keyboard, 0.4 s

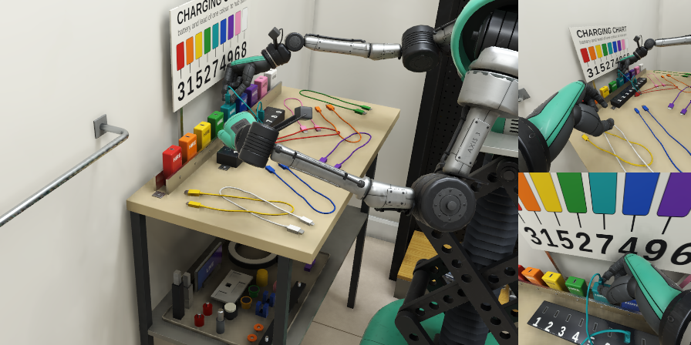R -52 636 1503, -33 77 -54, -90 -8 44, 0, tips 15 40 124, 16 60 127, 7 45 62, -10 43 56, -22 42 51. L 12 580 1122, 19 79 59, 53 42 -74, 14, tips 15 -26 125, 15 -67 125, 6 -44 75, -10 -40 66, -22 -39 59. Base. Camera 744, 2 50 87, 100 -4 0

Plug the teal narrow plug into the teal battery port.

R> d1 f3 s1
